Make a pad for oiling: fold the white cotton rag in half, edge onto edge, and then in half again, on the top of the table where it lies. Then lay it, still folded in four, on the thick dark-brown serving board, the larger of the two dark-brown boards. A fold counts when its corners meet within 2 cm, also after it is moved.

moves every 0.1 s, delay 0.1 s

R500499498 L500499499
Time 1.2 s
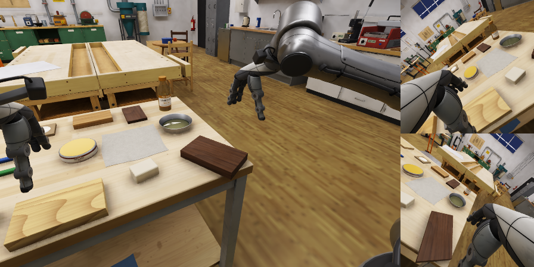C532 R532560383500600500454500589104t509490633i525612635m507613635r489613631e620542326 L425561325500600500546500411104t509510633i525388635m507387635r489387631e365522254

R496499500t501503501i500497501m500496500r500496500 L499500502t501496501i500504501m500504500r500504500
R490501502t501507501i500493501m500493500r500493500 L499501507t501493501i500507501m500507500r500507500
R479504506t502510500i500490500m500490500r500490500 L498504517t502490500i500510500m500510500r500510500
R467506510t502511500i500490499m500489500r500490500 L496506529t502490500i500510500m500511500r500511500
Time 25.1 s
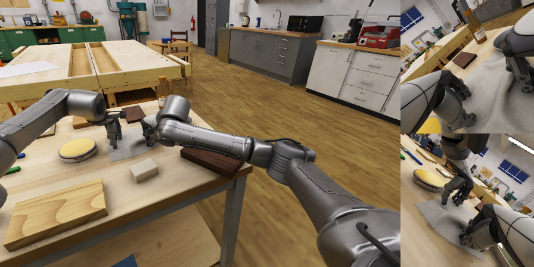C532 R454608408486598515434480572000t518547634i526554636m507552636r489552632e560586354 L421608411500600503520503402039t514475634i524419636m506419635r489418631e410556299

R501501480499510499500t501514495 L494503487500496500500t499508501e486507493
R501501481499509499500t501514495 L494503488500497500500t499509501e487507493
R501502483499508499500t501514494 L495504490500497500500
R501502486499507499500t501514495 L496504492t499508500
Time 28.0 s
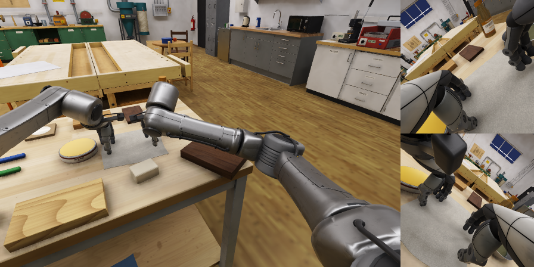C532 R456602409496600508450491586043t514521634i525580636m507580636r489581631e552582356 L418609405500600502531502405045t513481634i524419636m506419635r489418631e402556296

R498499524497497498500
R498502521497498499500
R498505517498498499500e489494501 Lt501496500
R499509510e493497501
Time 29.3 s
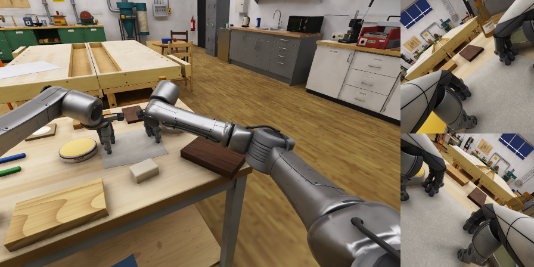C532 R455608421499600502446498584043t514521634i525580636m507580636r489581631e546578357 L418609405500600502531502405043t514479634i524419636m506419635r489418631e402556296

Rt501506500i500495500m500494500r500495500 Li500506500m500505500r500505500
Ri500495500 Li500507500m500505500
Ri500494500m500494500r500495500 Lt501495500i500507500m500505500r500505500
Rt501505500i500495500m500494500r500495500 Lt501495500i500507500m500505500r500505500
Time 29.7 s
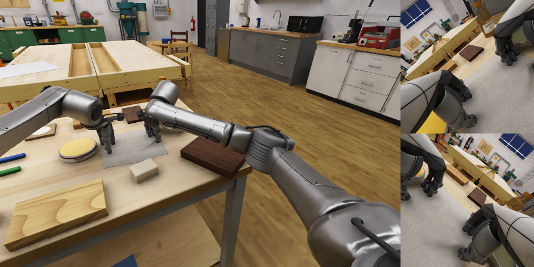C532 R455608421499600501446498584034t514524634i525574636m507574636r489576631e546578357 L418608405500600502531502405035t514477634i524427636m506425635r489424631e402556296

Rt501505500i500494500m500494500 Li500507500m500505500
Rt501506500i500494500m500494500r500495500 Lt501494500i500507500m500505500r500505500
Rt501506500i500494500m500494500r500495500 Lt501494500i500507500m500505500r500505500
Rt501506500i500494500m500494500 Lt501493500i500507500m500505500
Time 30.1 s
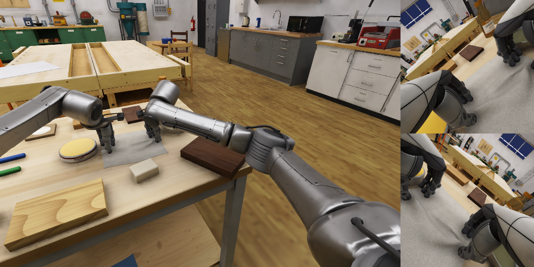C532 R455608421499600501446498584025t515527635i525568636m507567636r489571631e546578357 L418608405500600502531502405026t514474635i524434636m506431635r489429631e402556296

Rt501507500i500494500m500494500r500495500 Lt501493500i500508499m500505500r500505500
Rt501507500i500494500m500494500r500495500 Lt501492499i500508499m500505500r500505500
Rt501508499i500494499m500493499r500495500 Lt501492499i500507499m500505500
Rt501508499i500494499m499493499r500495500 Lt501492500i500505500m500505500r500505500
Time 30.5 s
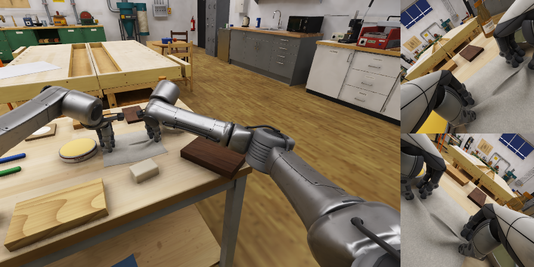C532 R455608421499600502446498584011t515532635i525560636m507559636r489564631e546578357 L418608405500600502531502405010t516468634i525445636m506438636r489436631e402556296

Rt501508500i500494500m499494500r500495500 Lt501494500i500504499m500505500r500505500
Rt501506500m500495500r500495500 Lt501494500i500503499m500505500r500505500
Rt501506500i499495499m500496500r500495500 Lt501492500m500506500r500505500
Rt501508499r500495500 Lm500506500r500505500
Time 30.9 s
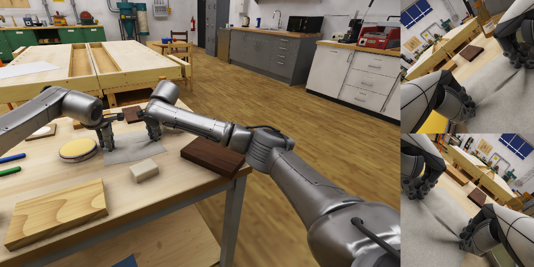C532 R455608421499600502446498584000t516538635i525554636m507553636r489558631e546578357 L418608405500600502531502405000t516464635i524451634m506444636r489442631e402556296

Rt501506499i500497499r500495500 Lt502491499m500505500r500505500
Rt501509497i499497499m500497498r500495500 Lt501491497i500501500m500502499r500506500
Rt502514495i498493497m500495497 Lt502485495i499503498m500503498
Rt502519494i497491497m500494497 Lt502480493i498507497m500504497
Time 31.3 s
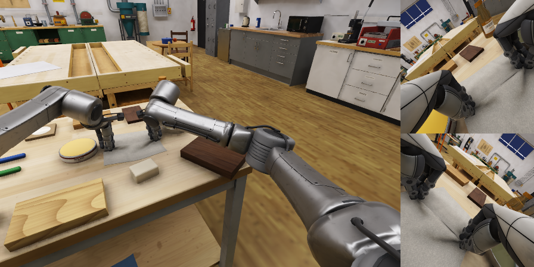C532 R455608421499600502446498584000t517539635i525553635m507552636r489552631e546578357 L418608405500600502531502405000t517460635i525449635m506448635r489448631e402556296

Rt502519494 Lt502481494
Rt502518494 Lt502482494
Rt502518494 Lt502482494
Rt502518494 Lt502483494
Rt502518494 Lt502483494
Rt502518494 Lt502483494
Rt502518494 Lt502483494
Rt502518494 Lt502483494
R500502499t502518494 L499501499t502483494
R500498499t502518494 L499498499t502483494
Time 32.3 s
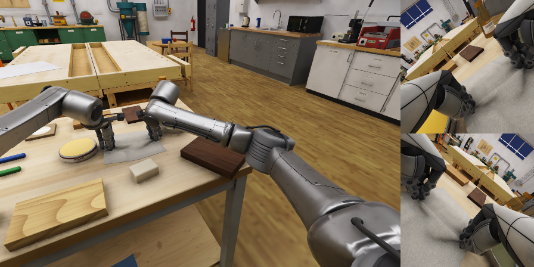C532 R455608421499600502446498584000t517539635i525553635m507552636r489551631e546578357 L418608405500600502531502405000t517458635i525448635m507447635r489449631e402556296

R500493499t502518494 L500493499t502483494
R500488499t502518494 L500487498t502483494
R500484498t502518494 L500483497t502483494
R500483497t502518494 L500484497t502483494
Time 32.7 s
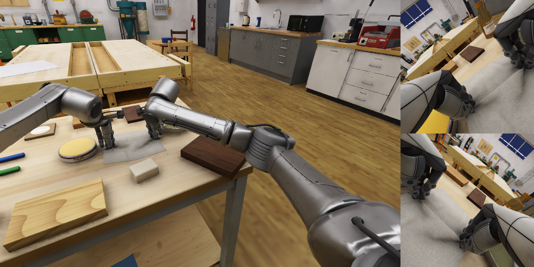C532 R456606420499600501446498584000t517539635i525553635m507552636r489551631e546577356 L418606405500600502531502405000t517458635i525448635m507447635r489449631e402554295

R500485498t502518494 L500487498t502484494
R500488499t502518494 L500489498t502484494
R500492499t502518494 L500491498t502484494
Rt502518494 Lt502484494
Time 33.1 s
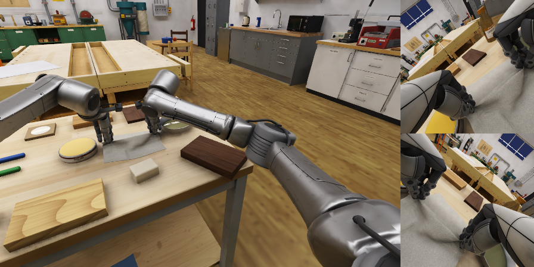C532 R456600421499600502446498584000t517539635i525553635m507552636r489551631e546574357 L418600405499600502531502405000t517457635i525448635m507447635r489449631e402550295

Rt502518494 Lt502484494
Rt502518494 Lt502484494
Rt502518494 Lt502484494
R499500499t502518494 L500501498t502484494
R499503498t502518494 L500504498501500500500t502484494
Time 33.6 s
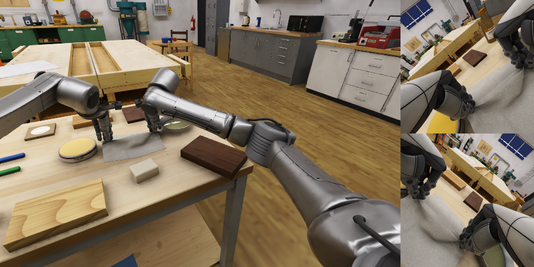C532 R456600421499600502446498584000t517539635i525553635m507552636r489551631e546574357 L418600405499600502531502405000t517457635i525448635m507447635r489449631e402551295

R499507498t502518494 L500508498t502484494
R500510498t502518494 L500511498501500501500t502484494
R500511499t502518494 L500513498502500501500t502484494
R500511499t502518494 L500514498t502484494
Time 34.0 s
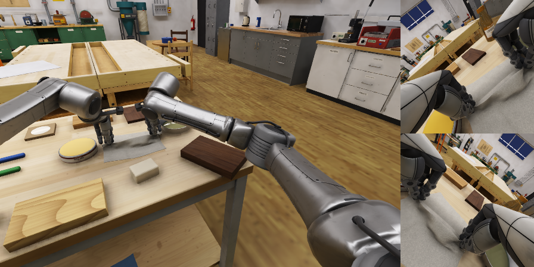C532 R455603420499600502446498584000t517539635i525553635m507552636r489551631e546575357 L418604405499600504531504405000t517457635i525448635m507447635r489449631e401552295

R499510498t502518494 L500512498502500500500t502484494
R499508498t502518494 L500509498t502484494
R500505498t502518494 L499506498t502484494
Rt502518494 Lt502484494
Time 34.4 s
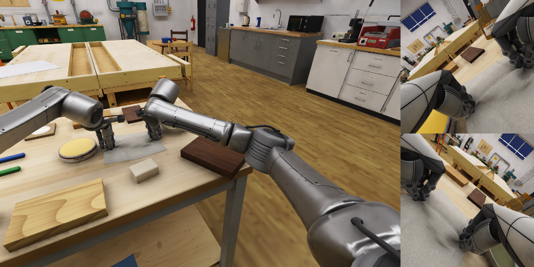C532 R455607420499600502446498584000t517539635i525553635m507552636r489551631e546578356 L418608405498600506531506405000t517457635i525448635m507447635r489449631e400555294

Rt502518494 Lt502484494
Rt502518494 Lt502484494
Rt502518494 Lt502484494
Rt502518494 Lt502484495
Rt502518494 L500502498502500501500t501489496i498505498m499502498r500496500
Rt502518494 L500502498504501502500t500499498i499495500m500494499r500491500
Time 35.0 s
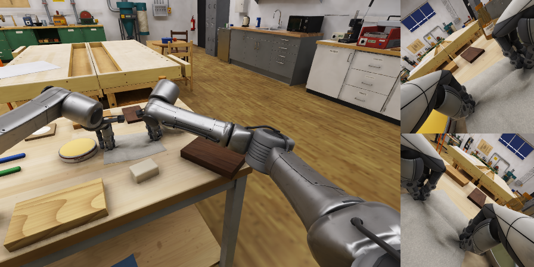C532 R455608420499600502446498584000t517539635i525553635m507552636r489551631e546579356 L418608405499600506531506405000t517457634i525448635m507447636r489449631e400555295

Rt502518494 L500502499505501502500t499507500i500488501m500489500r500491499
Rt502518494 L499501500505501501500t499509500i500484501m500488500r500491500
Rt502518494 L499501500504501501500t498510501i500488500r500492500
Rt502518494 L499501500503500501500t498509501i500496499m500497500
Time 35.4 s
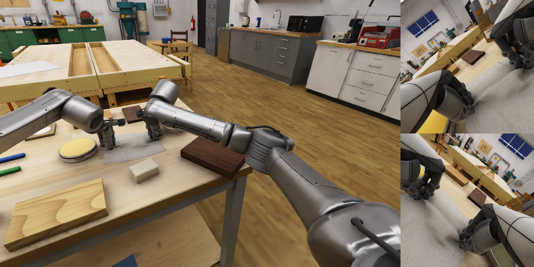C532 R455608420499600502446498584000t517539635i525553635m507552636r489551631e546578356 L418608406496599513530514405008t517460633i525434636m507435635r489438631e397556293

Rt502518494 L498501500t498509501i500501499
Rt502518494 L498501500i500502500
Rt502518494 Lt499507502
Rt502518494 Lt499506502
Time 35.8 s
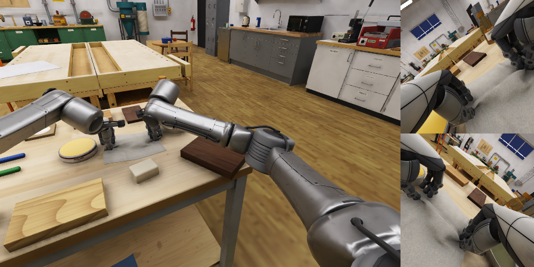C532 R455608420499600502446498584000t517539635i525553635m507552636r489551631e546578356 L418608407496599515530516406014t516464633i525434635m507434635r489434631e397556293

Rt502518494 Lt499506502
Rt502518494 Lt499506502
Rt502518494
Rt502518494
Rt502518494
Rt502518494 L499503499495501499500
Rt502518494 L498503501491501498500
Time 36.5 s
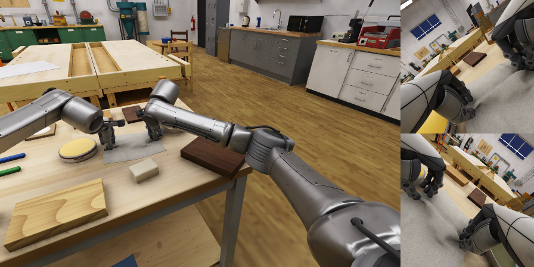C532 R455608420499600502446498584000t517539635i525553635m507552636r489551631e546579356 L418608407496599514530515406014t516464634i525434635m507434635r489434631e398555293

Rt502518494 L499503502489501497500
Rt502518494 L499504501489501497500
Rt502518494 L499503499493501498500
Rt502518494
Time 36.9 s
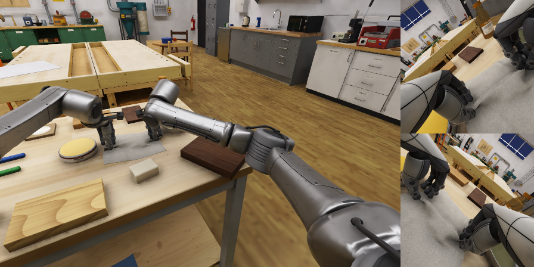C532 R455608420499600502446498584000t517539635i525553635m507552636r489551631e546578356 L418608407500600499528499404015t516466635i525434635m507434635r489434631e407555298

R499500499t502518494 L499502497499500500500
Rt502518494 Lt500502500
Rt502518494
Rt502518494 Lt501497500i500501500m500501500r500501500
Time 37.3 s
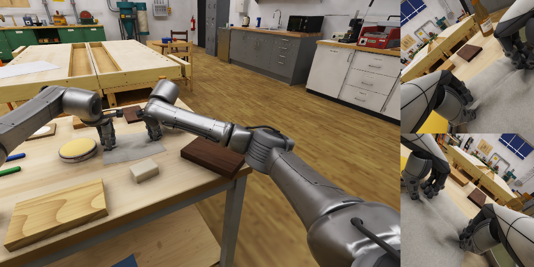C532 R455608420499600502446498584000t517539635i524553635m507552636r489551631e546579356 L417608407501600498528497404018t515469635i525434635m507434635r489434631e408555298

Rt502518494 L500502496t501492499i500504500m500504500r500504500
Rt502518494 L501502495
Rt502518494 L501502495t501492499i500505500m500504500r500504500
Rt502518494 L500502495t501495500i500504500m500504500r500504500
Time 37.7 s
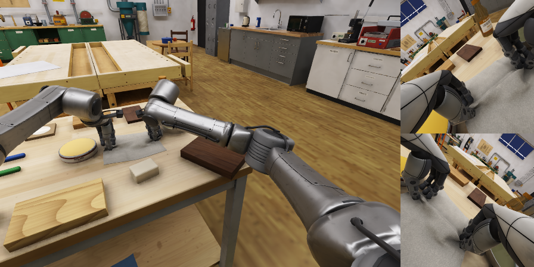C532 R455608420499600502446498584000t517539635i524553635m507552636r489551631e546578356 L418609407501600498528498404009t516463635i525437635m507437635r489437631e407555298

Rt502518494 L500502494t501496500i500504500m500504500r500504500
Rt502518494 L500502494t501496500i500505500m500504500r500504500
Rt502518494 Lt501495500i500505500m500505500r500504500
R500500499t502518494 Lt501495500i500506500m500505500r500504500
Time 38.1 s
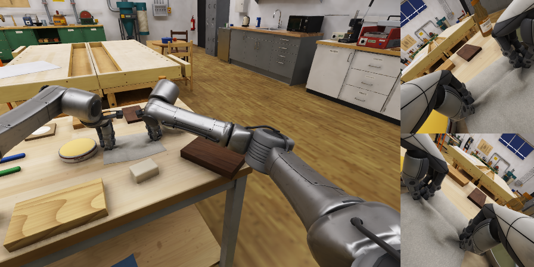C532 R455608420499600502446498584000t517539635i524553635m507552636r489551631e546578356 L418608406501600498528498404000t517458635i525442636m507442635r489442631e405555297

Rt502518494 Lt501494500i500502499m500505500r500505500
Rt502518494 Lt501495499i499502499r500505500
Rt502518494 Lt501490497i498506498m499503499
Rt502518494 Lt502485494i498510497m499505497
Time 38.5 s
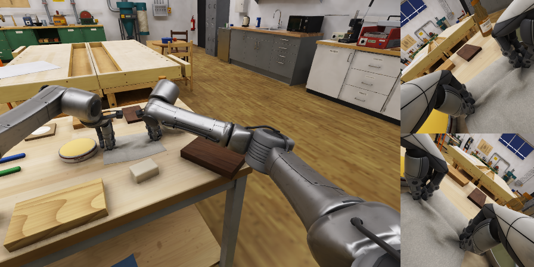C532 R455608421499600502446498584000t517539635i525553635m507552636r489551631e546579356 L418608406501600498528498404000t517457636i526443636m507444636r489447631e405555297

Rt502518494 Lt502481493i498512496m499506497
Rt502518494 Lt502481493
Rt502518494 Lt502481494i497511496
Rt502518494 Lt502481493
R500499499t502518494 L500502498t502482493
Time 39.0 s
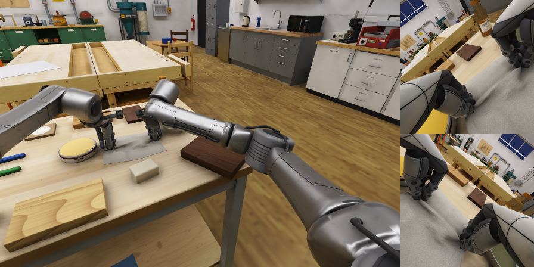C532 R455608421499600502446498584000t517539635i525553635m507552636r489551631e546579356 L418608405501600498528498404000t517457635i526444636m506445636r489449631e405555297

R500494499t502518494 L500497498t502482493
R499488499t502518494 L500490498t502482494
R499481500t502518494 L500482498t502482494
R499475500t502518494 L500475497501500500500t502482494
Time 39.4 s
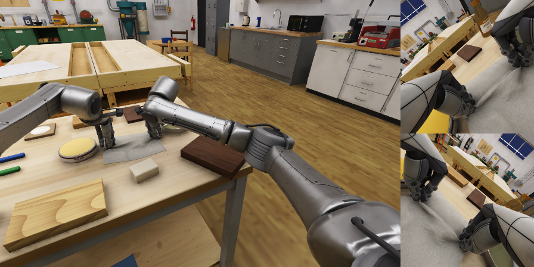C532 R455604420499600502446498584000t517539635i525553635m507552636r489551631e545576356 L418605405501600497528497404000t517457635i526444636m506445636r489449631e405553296

R498472502501500501500t502518494 L499472498502500500500t502482493
R497473504502499501500t502518494 L498472501503500500500t502482493
R495473508503499501500t502518494 L497473505504500501500t502482493
R495473511504499502500t502518494e490484502 L496472507505500502500t502482494
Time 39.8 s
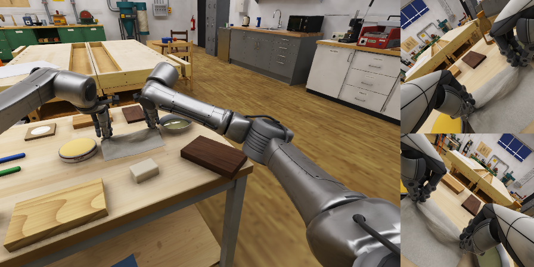C532 R454593423498600504445495583000t517539635i525553635m507552636r489551631e543570358 L417593407500600501528501404000t517456635i526444636m506445636r489449631e405547296

R493473512505499503500t502518494e489484502 L495472509506500502500t502482494
R493475513505499503500t502518494 L494473510508500502500t502482494
R494479510504499503500t502518494 L495478508507500502500t502482493
R496485507503499502500t502518494 L495484506505500502500t502482493
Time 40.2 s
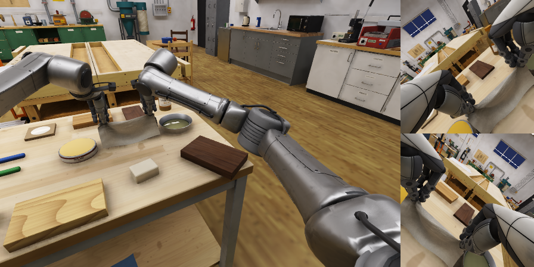C532 R451582429493599510444488582000t517539635i525553635m507552636r489551631e540564358 L415583412497599511528511405000t517456635i526444636m506444636r489449631e406542297

R498492503t502518494 L498491503503500501500t502482493
R499496500t502518494 L500496499t502482494
Rt502518494 Lt502482494
Rt502518494 L499499497t502482494
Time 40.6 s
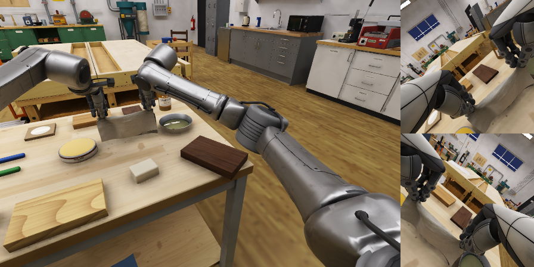C532 R450580431492599511444487581000t517539635i525553635m507552636r489551631e539563358 L414580413496599513528514405000t517456635i526444636m506445636r489449631e407541297

Rt502518494 Lt502482494
Rt502518494 L500499498t502482494
Rt502518494 Lt502482493
Rt502518494 Lt502482493
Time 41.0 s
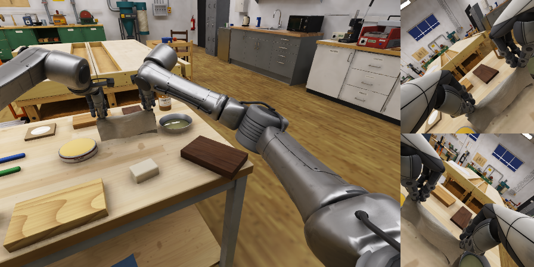C532 R450580431492599511444487581000t517539635i525553635m507552636r489551631e539563358 L414581413496599513528514405000t517456635i526444636m506444636r489449631e407541297

Rt502518494 Lt502482493
Rt502518494 Lt502482494
Rt502518494 Lt502482494
Rt502518494 Lt502482494
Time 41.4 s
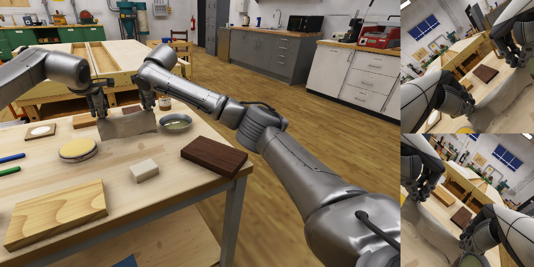C532 R450580431492599511444487581000t517539635i525553635m507552636r489551631e539563358 L414581413496599513528514405000t517456635i526444636m506444636r489449631e407541297

Rt502518494 Lt502482494
Rt502518494 Lt502482494
Rt502518494 Lt502482493
Rt502518494 Lt502482493
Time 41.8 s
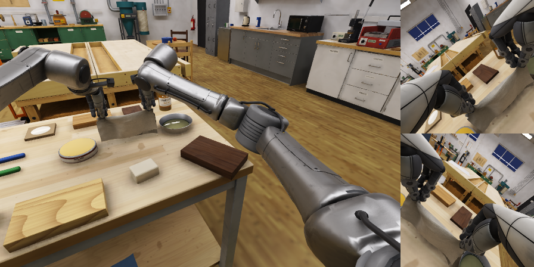C532 R450580431492599511444487581000t517539635i525553635m507552636r489551631e539563358 L414581413496599513528514405000t517456635i526444636m506444636r489449631e407541297

Rt502518494 Lt502482494
Rt502518494 Lt502482494
Rt502518494 Lt502482494
Rt502518494 Lt502482494
